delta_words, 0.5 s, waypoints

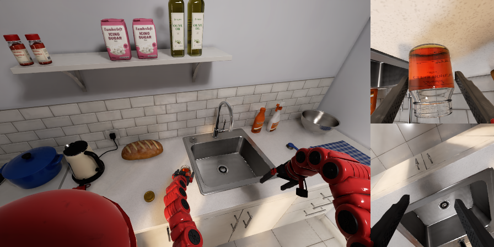R 382 609 390, -12 96 25, -95 -19 26, 80. L 0 777 575, 18 57 80, -98 0 21, 80. Camera 1736, 0 59 81, 100 0 0

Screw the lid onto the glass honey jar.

R left 72 down 31 away 55 tipaway 15 ccw 9 tipleft 2 L left 27 up 40 near 46 tipnear 6 ccw 4 tipright 3 open 1
